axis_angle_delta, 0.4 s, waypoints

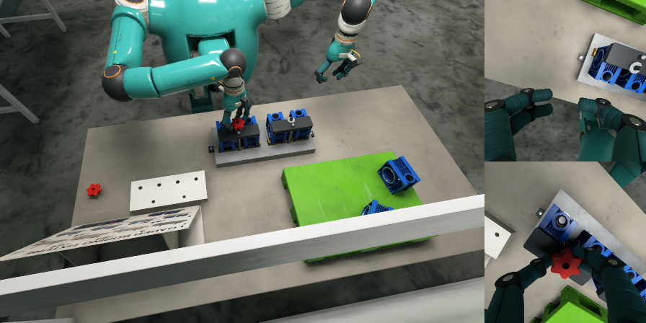R 383 39 163, 0 0 -100, -66 75 0, 33, tips 0 -27 146, 12 18 148, -12 29 147. L 304 381 222, 0 0 -100, 26 -97 0, 33, tips 0 26 129, 12 -25 131, -12 -24 130. Base. Camera 916 -20 822, -50 7 -87, 17 99 -1

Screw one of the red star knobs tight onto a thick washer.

right position: -0.1 0.4 -0.1; rotation: 0.00 0.00 -1.00 36.1; gripper: 1.8; thumb: 0.0 0.1 0.0; index: 0.0 -1.2 -0.2; middle: 0.0 0.1 0.0
left position: 0.0 0.0 0.0; gripper: 3.3; thumb: 0.0 0.0 0.0; index: 0.0 0.0 0.0; middle: 0.0 0.0 0.0
base: 0.0 0.0 0.0
